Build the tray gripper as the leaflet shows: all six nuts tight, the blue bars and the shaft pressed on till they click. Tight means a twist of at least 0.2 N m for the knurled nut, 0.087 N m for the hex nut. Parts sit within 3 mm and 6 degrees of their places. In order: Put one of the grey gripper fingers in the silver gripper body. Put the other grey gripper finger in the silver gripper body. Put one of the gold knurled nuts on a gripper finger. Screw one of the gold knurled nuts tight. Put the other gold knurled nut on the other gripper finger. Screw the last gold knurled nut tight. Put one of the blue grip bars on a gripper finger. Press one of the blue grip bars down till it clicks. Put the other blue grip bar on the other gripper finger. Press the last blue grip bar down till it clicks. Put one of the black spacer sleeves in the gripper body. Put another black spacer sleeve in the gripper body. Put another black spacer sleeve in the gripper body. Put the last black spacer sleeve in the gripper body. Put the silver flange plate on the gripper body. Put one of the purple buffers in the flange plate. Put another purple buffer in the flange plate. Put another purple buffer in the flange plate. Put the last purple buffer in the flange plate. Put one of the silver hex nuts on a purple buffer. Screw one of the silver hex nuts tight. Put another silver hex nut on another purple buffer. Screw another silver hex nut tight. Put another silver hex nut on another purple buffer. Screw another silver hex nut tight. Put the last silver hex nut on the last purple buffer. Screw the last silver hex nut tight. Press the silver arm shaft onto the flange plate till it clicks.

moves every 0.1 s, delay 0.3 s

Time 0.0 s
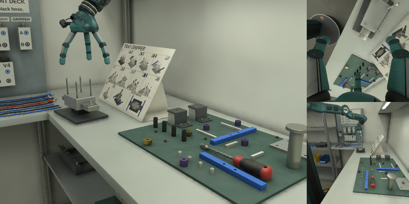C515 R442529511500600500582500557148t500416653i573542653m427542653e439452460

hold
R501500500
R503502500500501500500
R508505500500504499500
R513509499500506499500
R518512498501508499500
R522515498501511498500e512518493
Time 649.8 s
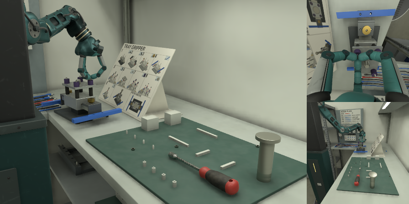C515 R439551534499600501400499496005t500489637i509505636m491505637e406500469

R499501499499549500500
R499501498499537500500
R499501498499519501500
hold
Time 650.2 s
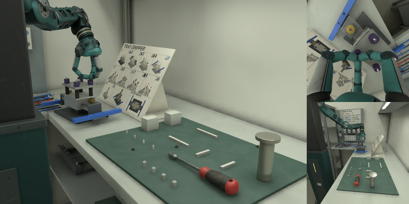C515 R440551534500600501429499570005t500489636i509505636m491505637e410486483

R499501498500500500500
hold
hold
Rt500503498
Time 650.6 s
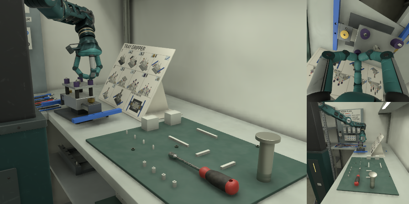C515 R440551534500600500457500590005t500489636i509505636m491505637e414475489

Rt500502499i498499499m503499498
Rt500499500i500500501m501500500
R499501499500489501500i501501500m499500500
R500501500500471501500t500498500i502501500m499501500
R499502500501457500500t500497500i503502500m498501500
R499501500501448500500t500496500i503502500m497502500
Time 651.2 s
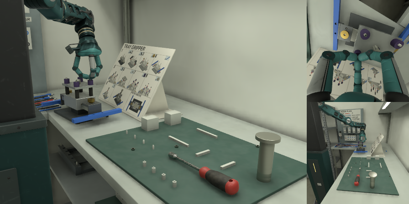C515 R440551534500600500457500590005t500490636i509505636m490506637e414476489

R499500500501443500500
R500499500501441499500m498501500
R501500499501441499500
R501500499501441499500
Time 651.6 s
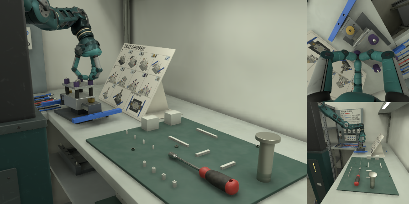C515 R439551534499600500417499557011t500487636i511507636m488507637e409490480

R501500500501441500500m501500499
R500500500501442500500
R501500500501446500500
R501499500501465500500
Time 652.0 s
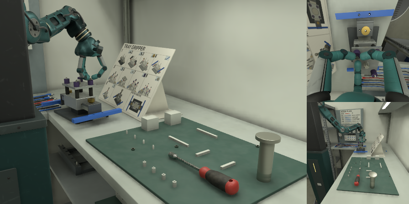C515 R439551534499600499403499476014t500485636i513507636m486508637e406503467

R501499500501486500500
hold
hold
Rt500503500i498499500m502499500
